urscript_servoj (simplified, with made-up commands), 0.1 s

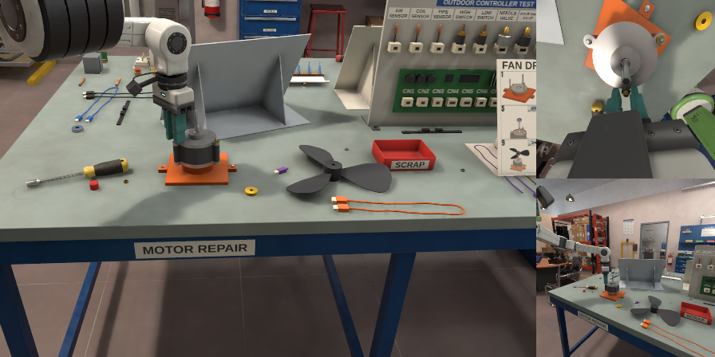R joints -55 77 101 97 -76 -81 -7, 777 23 990, 0 0 -100, -62 -79 0, 19. Torso joints 565. Base. Camera -205 -300 1479, 86 9 -51, 12 -99 4
servoj([-0.9557, 1.3395, 1.7616, 1.6967, -1.3183, -1.4136, -0.1152])
rq_move(203)
set_torso([0.565])
set_base([0.000, 0.000, 0.0000])

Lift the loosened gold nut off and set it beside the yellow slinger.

servoj([-0.9534, 1.3683, 1.7864, 1.6993, -1.3440, -1.3791, 0.3589])
set_base([0.000, 0.000, -0.0001])
